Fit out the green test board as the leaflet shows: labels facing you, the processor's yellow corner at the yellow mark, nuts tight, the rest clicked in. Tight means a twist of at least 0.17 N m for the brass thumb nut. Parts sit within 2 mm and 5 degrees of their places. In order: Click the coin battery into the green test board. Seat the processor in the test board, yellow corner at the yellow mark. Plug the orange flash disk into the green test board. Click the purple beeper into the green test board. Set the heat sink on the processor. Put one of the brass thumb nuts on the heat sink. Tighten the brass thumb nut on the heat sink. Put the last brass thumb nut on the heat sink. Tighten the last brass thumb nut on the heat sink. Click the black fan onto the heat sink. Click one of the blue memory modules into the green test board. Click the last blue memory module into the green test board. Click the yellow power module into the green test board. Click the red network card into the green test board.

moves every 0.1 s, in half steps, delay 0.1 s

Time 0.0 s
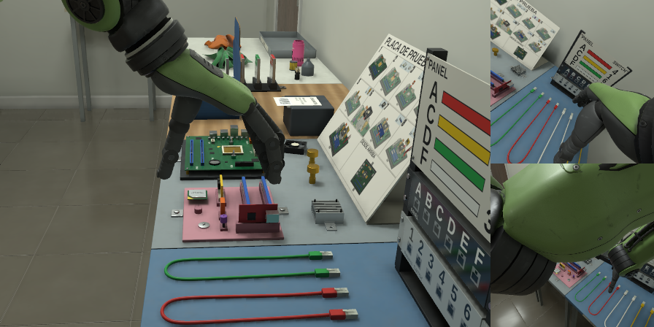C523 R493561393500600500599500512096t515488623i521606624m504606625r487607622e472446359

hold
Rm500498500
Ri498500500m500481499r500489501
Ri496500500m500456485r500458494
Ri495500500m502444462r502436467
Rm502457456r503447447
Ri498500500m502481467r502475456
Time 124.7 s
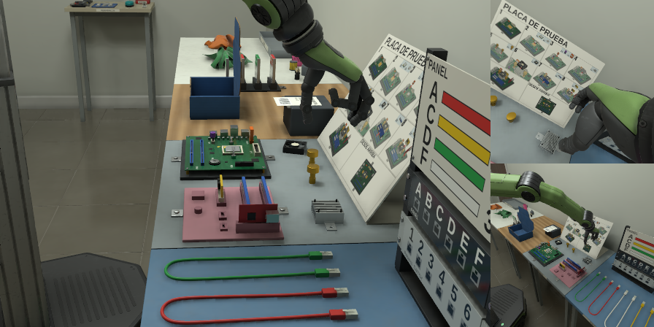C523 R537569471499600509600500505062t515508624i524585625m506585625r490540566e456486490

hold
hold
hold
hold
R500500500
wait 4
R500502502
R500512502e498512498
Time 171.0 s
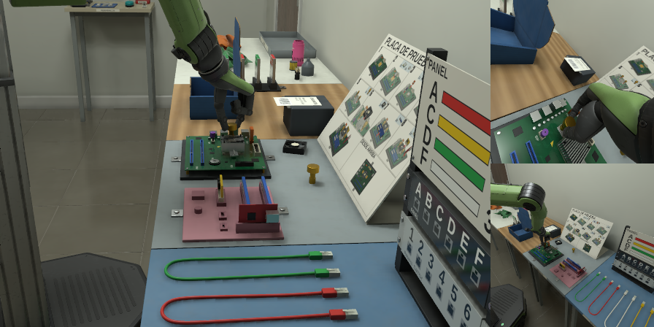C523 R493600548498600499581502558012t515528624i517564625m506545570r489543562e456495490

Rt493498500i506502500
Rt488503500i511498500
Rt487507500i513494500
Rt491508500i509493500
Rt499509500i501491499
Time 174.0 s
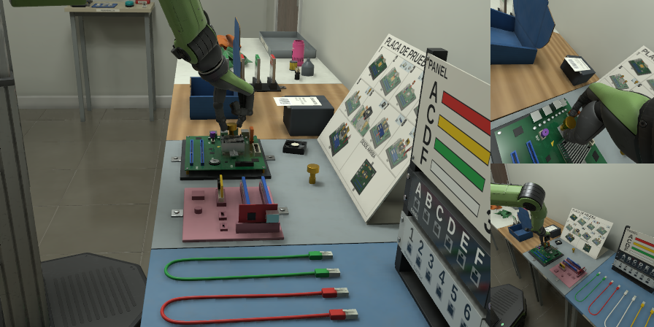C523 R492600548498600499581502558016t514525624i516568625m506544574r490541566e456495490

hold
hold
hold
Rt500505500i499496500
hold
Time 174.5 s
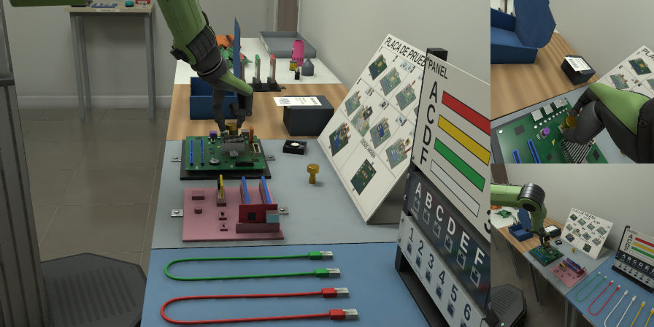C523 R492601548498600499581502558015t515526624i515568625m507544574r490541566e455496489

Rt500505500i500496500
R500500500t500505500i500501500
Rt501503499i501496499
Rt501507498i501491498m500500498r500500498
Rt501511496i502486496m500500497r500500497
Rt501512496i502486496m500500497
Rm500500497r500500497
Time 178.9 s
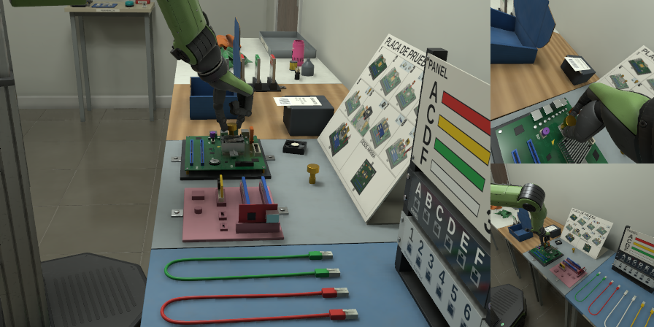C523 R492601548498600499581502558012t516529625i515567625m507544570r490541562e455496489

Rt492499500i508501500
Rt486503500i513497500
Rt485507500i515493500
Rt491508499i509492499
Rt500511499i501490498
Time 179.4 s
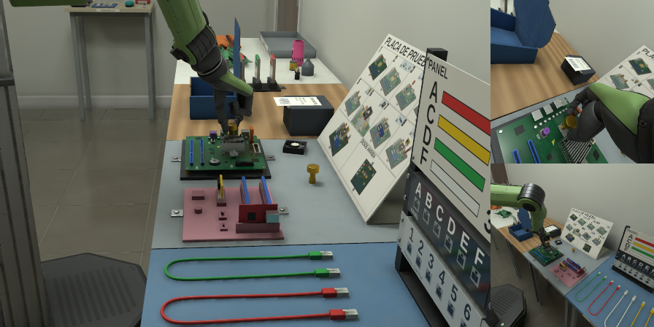C523 R492601548498600499581502558009t501531625i529565626m507544570r490541563e455496489

Rt508513498i494487497
Rt511513498i493487496
Rt512508499i495491497
Ri495491497
Rt512508498i494491496
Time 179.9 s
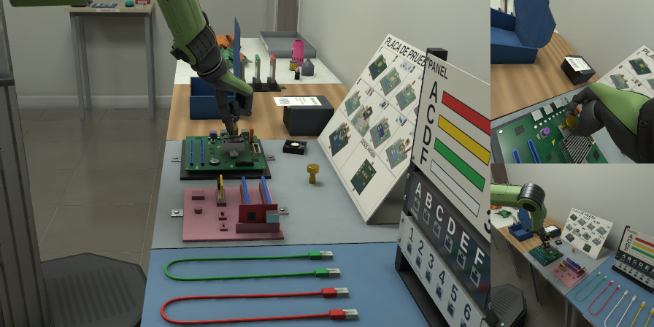C523 R492601548498600499581502558000t503536624i528559625m507544570r490541563e455496489

Rt512509497i493491496
Rt513510496i493490495
Rt513512496i494489496
Rt512513496i495488496
Rt511515495
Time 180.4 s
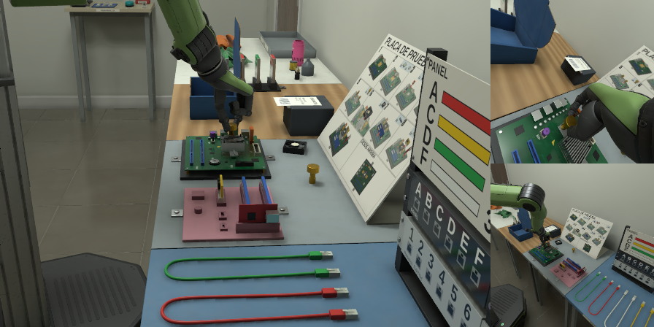C523 R492601548498600499581502558008t510531625i520564625m507544570r490541563e455496489

hold
Rt503499499i498502500
Rt501496500i498505500
Rt500496500i499505500
Rt494497500i504503500
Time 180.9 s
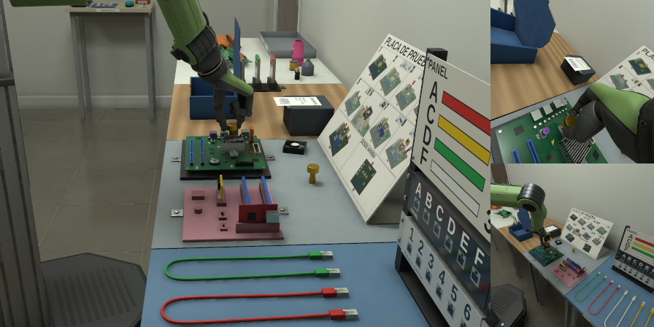C523 R492601548498600499581502558012t516528624i515568625m507544570r490541563e455496489

Rt488501500i511498500
Rt484506500i515494500
Rt488508500i512492500
Rt496510499i504491499
Rt505512499i496488498
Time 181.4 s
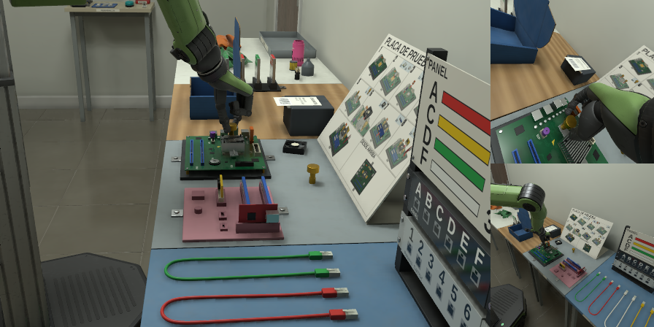C523 R492601548498600499581502558006t500532625i530563626m507544570r490541563e455496489

Rt510514498i493486496
Rt512509499i494490497
hold
Rt512508498i495491496
Rt512509497i494491495
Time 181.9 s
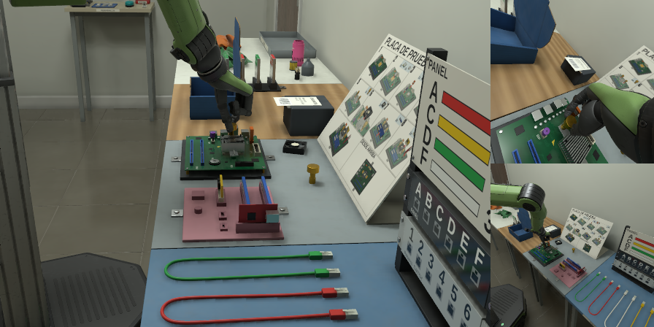C523 R492601548498600499581502558001t504536625i527560626m507544570r490541563e455496489

Rt512510496i493490495
Rt512511496
Rt512513496i495488496
Rt511514495i496487496
hold
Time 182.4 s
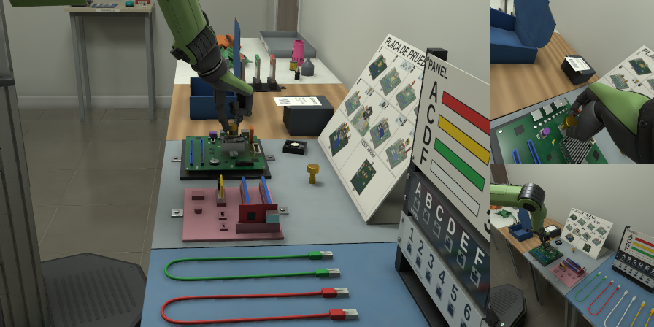C523 R492601548498600499581502558008t512531625i519564625m507544570r490541563e455496489

Rt504499500i497501500
Rt502497500i499503500
Rt501496500i499505500
Rt497497499i502503499
Rt490499500i508500500
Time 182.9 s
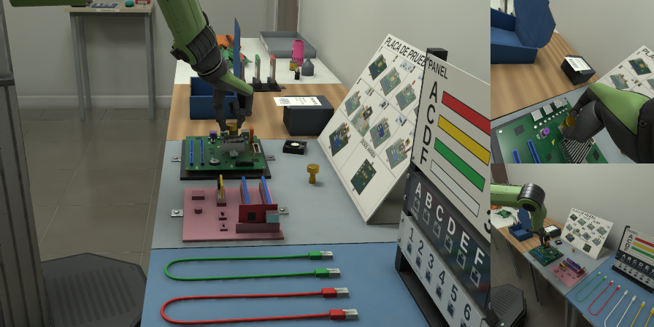C523 R492601548498600499581502558013t517528625i515569625m507544570r490541563e455496489

Rt485504500i514496500
Rt485507500i514493500
Rt492509499i508492499
Rt502511499i499490498
Rt510514499i494487497
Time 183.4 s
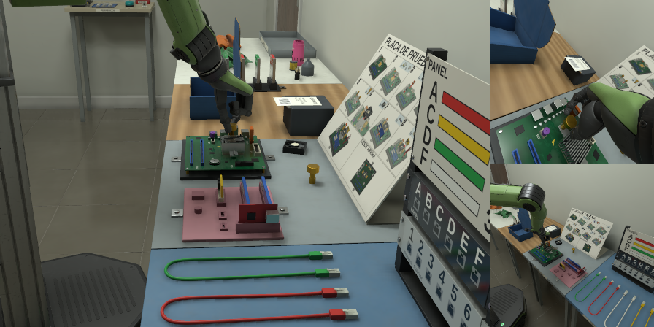C523 R492601548498600499581502558004t500534624i531562625m507544570r490541563e455496489

Rt511513498i493487496
Rt512508499i495491497
Ri495491497
Rt513508498i494491496
Rt513509497i493491496
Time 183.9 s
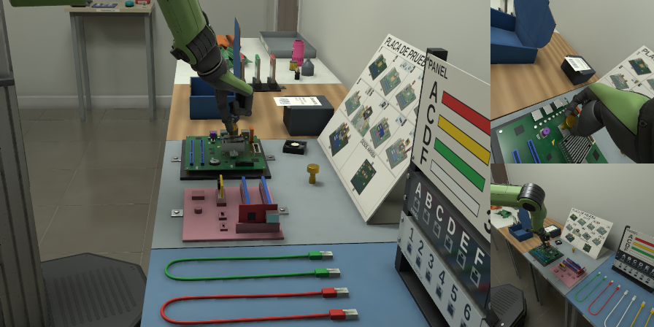C523 R492601548498600499581502558001t503536625i527560625m507544570r490541563e455496489

Rt513510496i493490496
Rt513512496i494489496
Ri495488496
Rt511515495
hold
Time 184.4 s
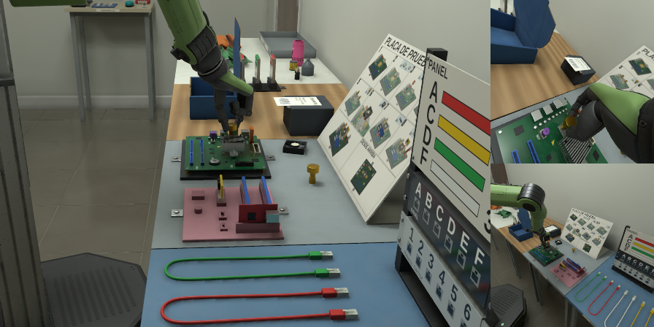C523 R492601548498600499581502558008t513531625i517564625m507544570r490541563e455496489

Rt503498499i499503500
Rt501495499i499505500
Rt498496500i500505500
Rt493498500i506502500
Rt486502500i512498500
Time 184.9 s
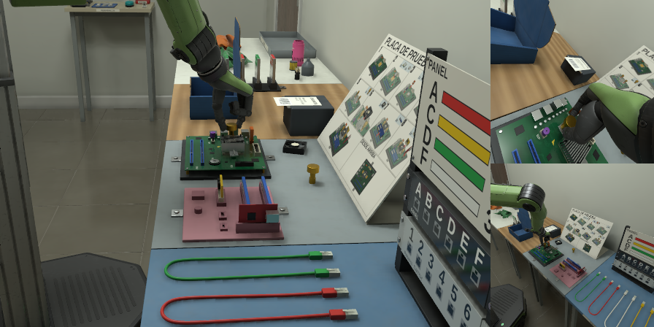C523 R492601548498600499581502558015t516527624i515569625m507544570r490541563e455496489

Rt484507500i514494500
Rt489508500i510492500
Rt498510500i502490499
Rt507513499i496488497
Rt511514498i493486496
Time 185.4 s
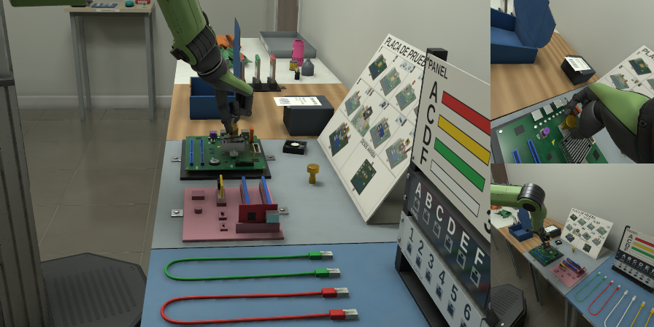C523 R492601548498600499581502558001t500536624i529560625m507544570r490541563e455496489

Rt512508499i494490497
Ri495491497
Rt513508498i495491496
Rt512509497i494490496
Rt513510496i494490495
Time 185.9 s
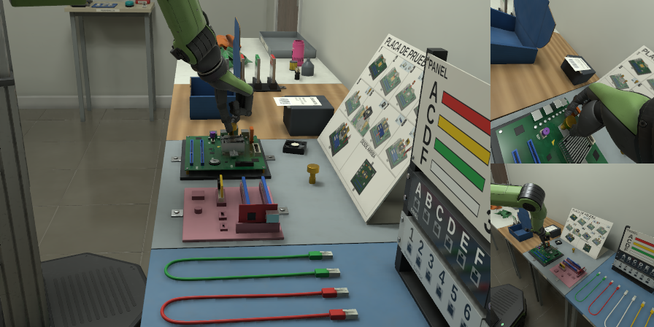C523 R492601548498600499581502558003t505535625i526561625m507544570r490541563e455496489

Rt513512496i494489496
Ri495488495
Rt511514495i496487495
Ri497487496
Rt504499499i497501500
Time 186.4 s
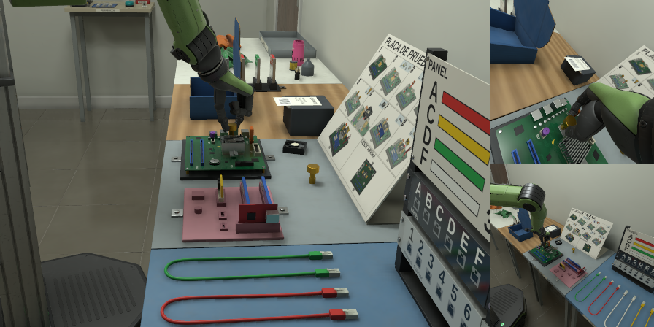C523 R492601547498600499581502558008t514531625i517565625m507544570r490541563e455496489

Rt502496500i498504500
Ri499505500
Rt496497500i504503500
Rt489500500i510500500
Rt484505500i514495500
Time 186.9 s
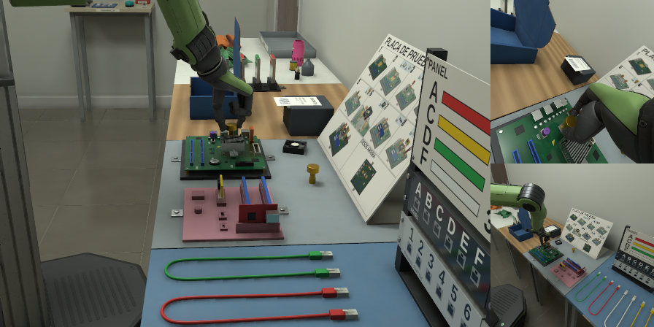C523 R492601548498600499581502558015t515527624i517570625m507544570r490541563e455496489

Rt486507500i513493500
Rt494509499i506491499
Rt504512499i498489498
Rt510514498i493486496
Rt512509499i494490497
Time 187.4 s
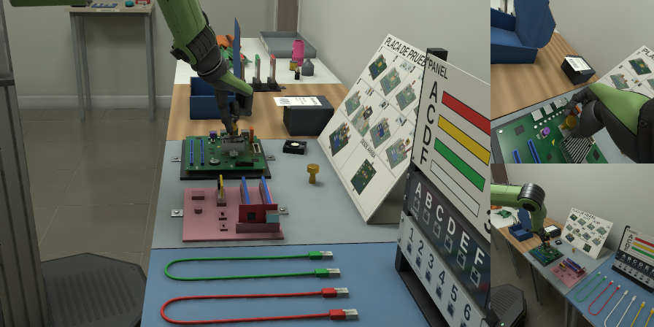C523 R492601548498600499581502558000t501537624i529559625m507544570r490541563e455496489

hold
Rt512508499i495491497
Rt512509498i494491496
Rt513510497i493490496
Rt513511496i493490496
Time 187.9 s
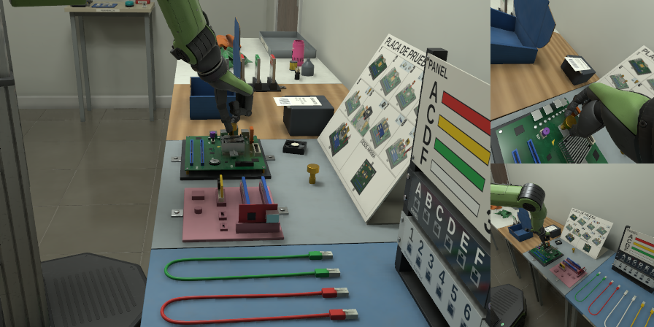C523 R492601548498600499581502558003t505534625i525561625m507544570r490541563e455496489

Rt513512495i494489495
Rt512514495i495487495
Rt510515495i498487496
Rt504500499i498500500
Rt501497499i499503500
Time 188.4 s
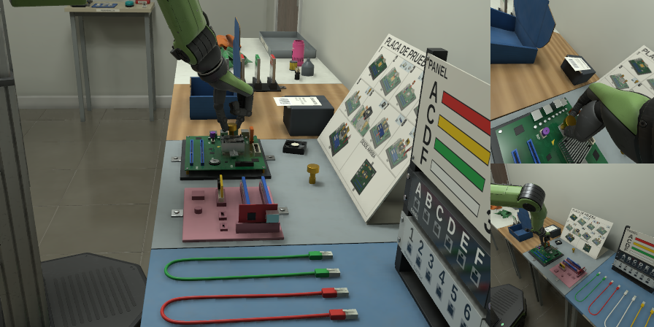C523 R492601547498600499581502558009t516531625i515565625m507544570r490541563e455496489

Rt501495500i499505500
Rt498497500i501503500
Rt492499500i507501500
Rt486503500i513496500
Rt484507500i514493500
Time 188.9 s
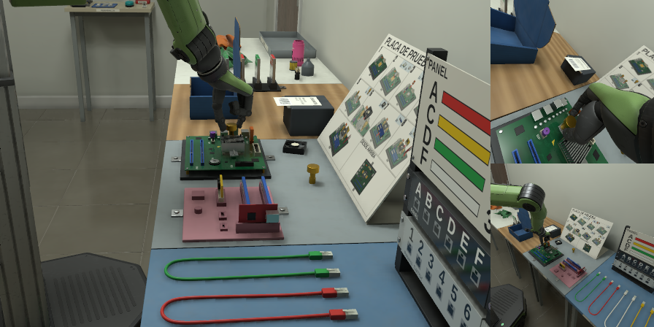C523 R492601548498600499581502558015t512527624i519569625m507544570r490541563e455496489

Rt490508500i509492500
Rt500511500i501491499
Rt509513499i495488497
Rt511514498i493487496
Rt512508499i495491497
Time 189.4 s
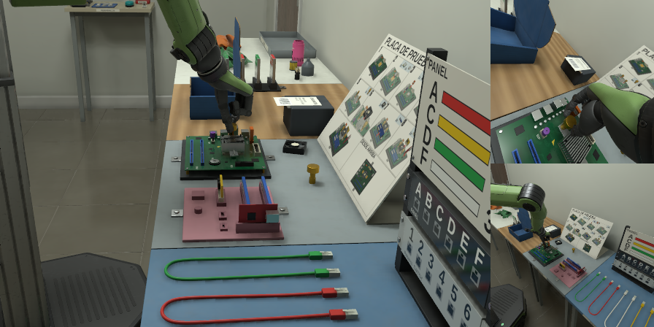C523 R492601548498600499581502558000t502537625i529559625m507544570r490541563e455496489

Ri495491497
Rt512508498i494491496
Rt512509497i493490496
Rt513510496i493490495
Rt513512495i494489495
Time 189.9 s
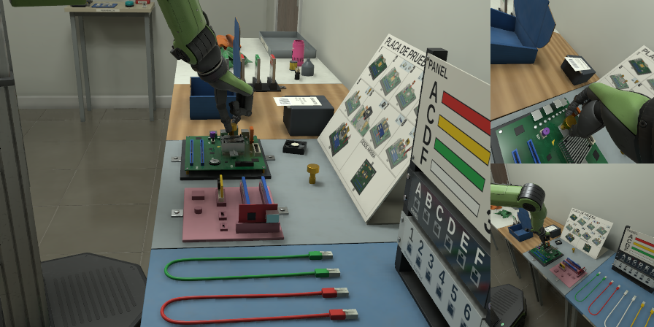C523 R492601548498600499581502558005t506533625i523562626m507544570r490541563e455496489

Rt512513495
Ri497487496
Rt508515495
Rt503499500i498502500
Rt502496500i499504500
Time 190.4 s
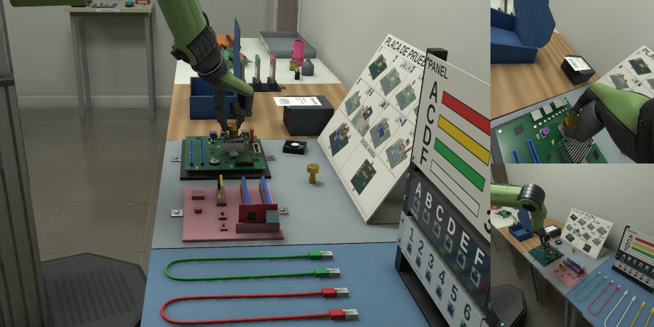C523 R492601547498600499581502558009t516531624i515565625m507544570r490541563e455496489

Rt500495500i500504500
Rt494497500i504502500
Rt488501500i511499500
Rt484506500i515495500
Rt488509500i512493500
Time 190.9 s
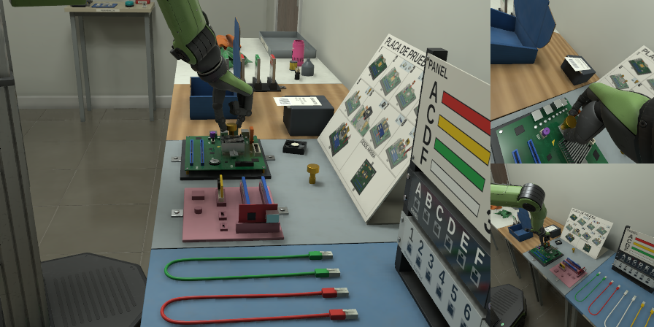C523 R492601548498600499581502558014t508527625i522568625m507544570r490541563e455496489

Rt496510499i504491499
Rt505512499i496488498
Rt511514498i493486496
Rt512508499i494490497
hold
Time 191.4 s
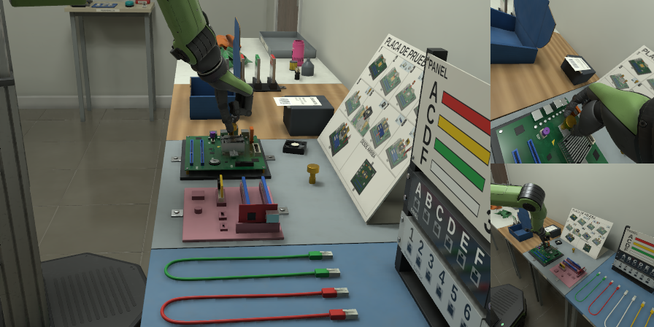C523 R492601548498600499581502558000t502537624i528559625m507544570r490541563e455496489

Rt512508498i494491496
Rt512509498
Rt513510497i494490496
Rt513511496i494489496
Rt513513495i494488495
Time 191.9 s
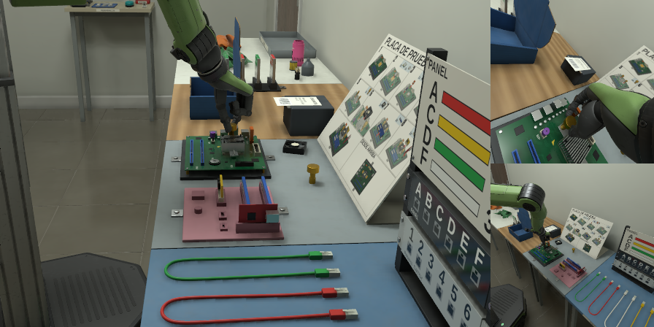C523 R492601548498600499581502558005t507533625i523562625m507544570r490541563e455496489

Ri495487495
Rt509515495
Rt503500500i497501500
Rt502497499i499504500
Rt501495499i499505500
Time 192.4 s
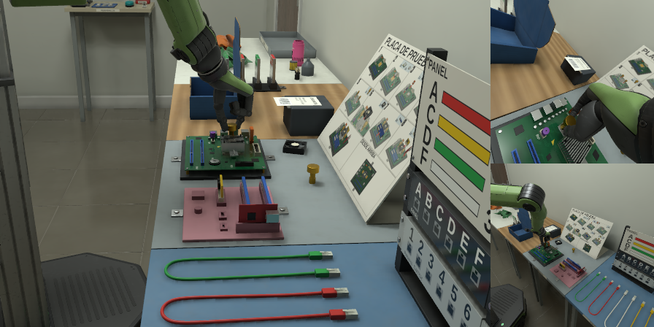C523 R492601547498600499581502558010t516530625i515566625m507544570r490541563e455496489

Rt497497500i502503500
Rt490499500i509500500
Rt485504500i514496500
Rt485508500i514493500
Rt492509500i507492500
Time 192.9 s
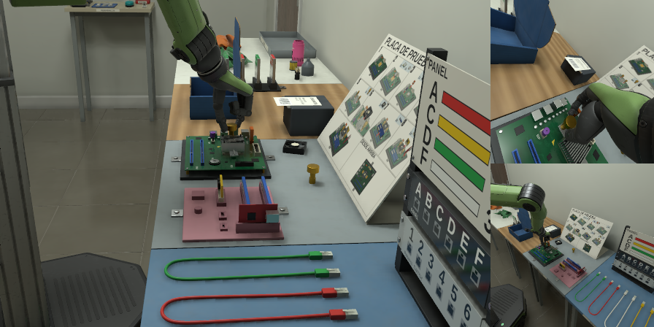C523 R492601548498600499581502558012t505528624i526567625m507544570r490541563e455496489

Rt502511499i499489498
Rt510514498i494487496
Rt511513498i493487496
Rt512508499i495491497
Ri495491497
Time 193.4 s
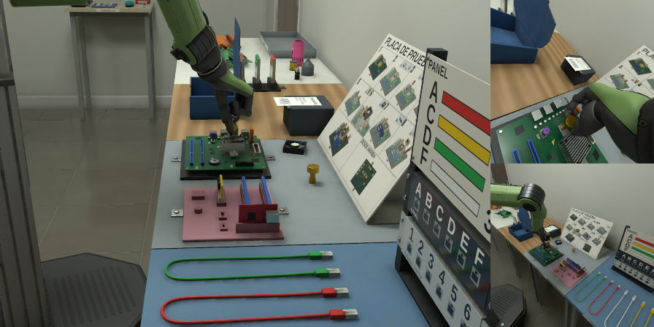C523 R492601548498600499581502558000t502537624i528559625m507544570r490541563e455496489

Rt513508498i495491496
Rt513509497i494490496
Rt513510496i493490495
Rt513512496i493489496
Rt512513495
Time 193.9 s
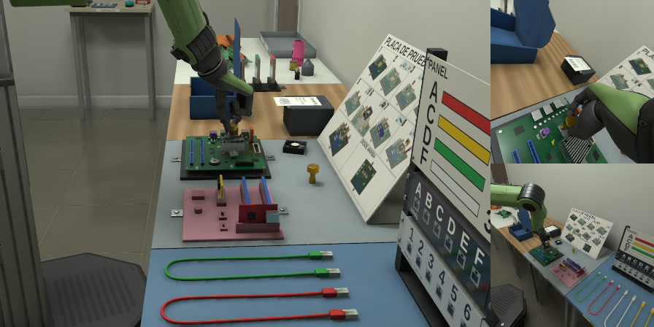C523 R492601548498600499581502558006t508532624i522563625m507544570r490541563e455496489

Ri497487496
Rt508515495
Rt503498500i498502500
Rt502495500i498505500
Rt500496500i500505500
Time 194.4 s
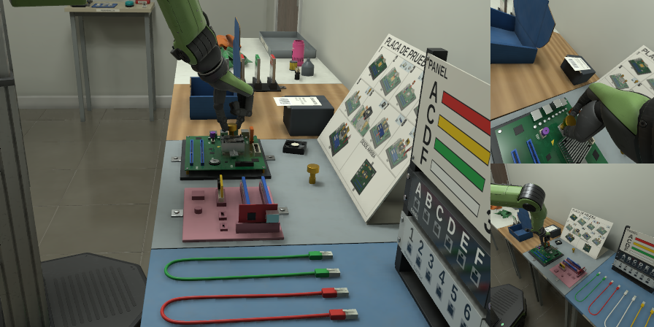C523 R492601547498600499581502558010t515530624i515566625m507544570r490541563e455496489

Rt494498500i506502500
Rt487502500i513498500
Rt484507500i515494500
Rt488508500i510492500
Rt498510500i502490499
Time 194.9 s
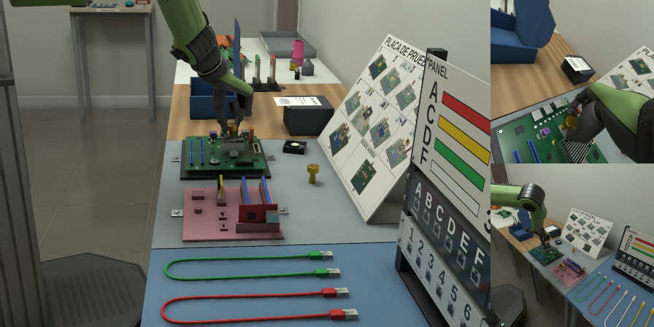C523 R492601548498600499581502558010t502530625i529566626m507544570r490541563e455496489

Rt507513499i495487497
Rt512514498i493486496
Rt512508499i494491497
Rt512508498
Rt512508498i494491496
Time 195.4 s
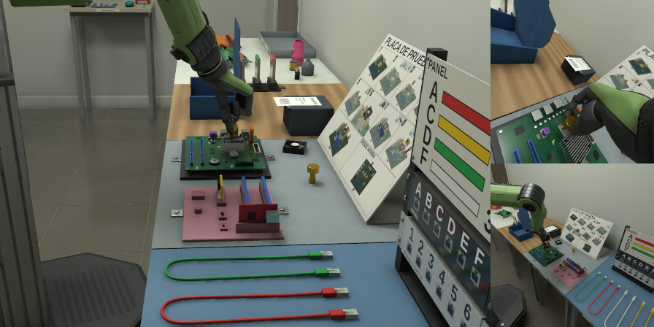C523 R492601548498600499581502558001t503536625i527560625m507544570r490541563e455496489

Rt512510497i494490496
Rt512511496i493490495
Rt512512495i494489495
Rt512513495i495488495
Ri497487496
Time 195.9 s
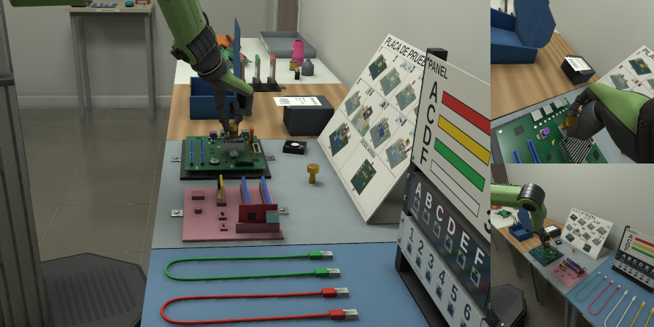C523 R492601548498600499581502558008t511531625i520564625m507544570r490541563e455496489

Rt508515495
Rt503499500i498501500
Rt501496500i498504500
Rt500495500i498505500
Rt496497500i503503500
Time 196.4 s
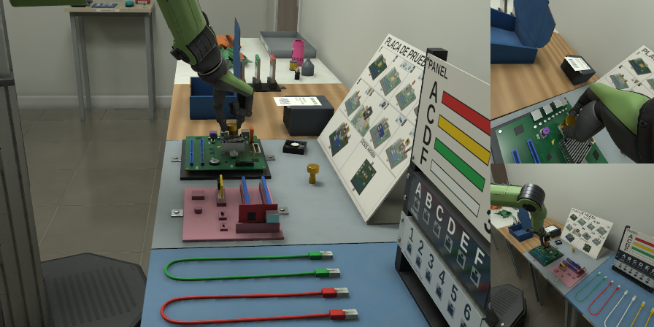C523 R492601548498600499581502558012t516529625i515567625m507544570r490541563e455496489

Rt489500500i510499500
Rt485505500i515495500
Rt486508500i514493500
Rt494509499i506492499
Rt504512499i498489498
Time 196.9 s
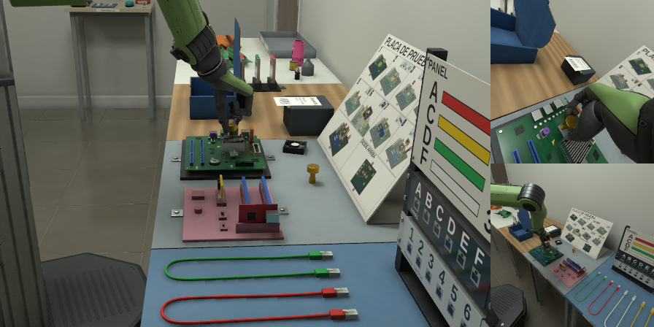C523 R492601548498600499581502558008t500531625i531564626m507544570r490541563e455496489

Rt510514498i492486496
Rt512509499
Ri495491497
Rt512508499i495491497
Rt512509497i494491496
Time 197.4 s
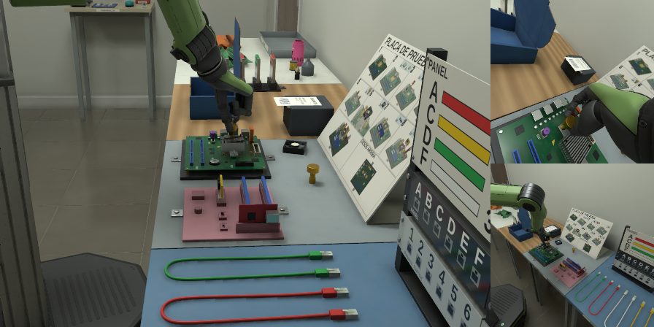C523 R492601548498600499581502558001t503536625i527560625m507544570r490541563e455496489

Rt513510497i494490496
Rt513511496i494490496
Rt512512495i494488495
Rt512514495
Ri497487496
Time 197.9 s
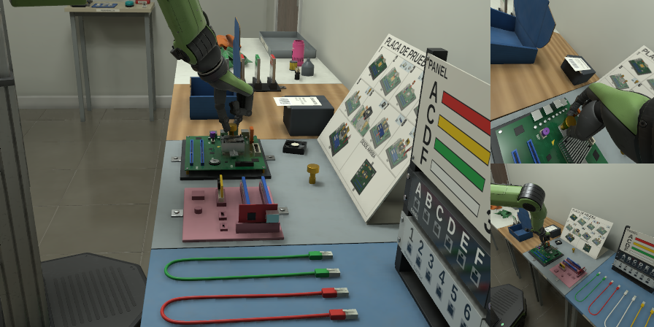C523 R492601548498600499581502558008t511531625i519564625m507544570r490541563e455496489

Rt504500500i498501500
Rt502498499i498503500
Rt501496500i499505500
Rt498497500i501503500
Rt492499500i508501500
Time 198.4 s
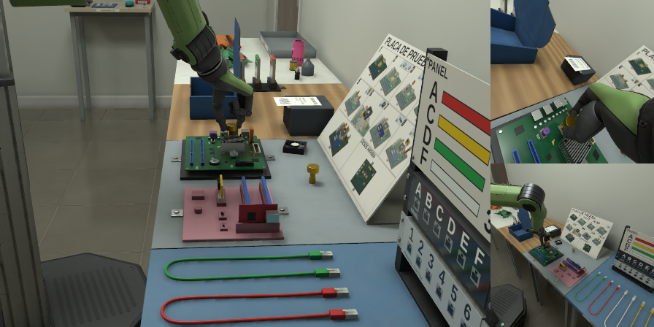C523 R492601548498600499581502558013t517528624i515569625m507544570r490541563e455496489

Rt485503500i513497500
Rt484507500i514493500
Rt491508500i509492500
Rt501511499i501490498
Rt509513498i495487496
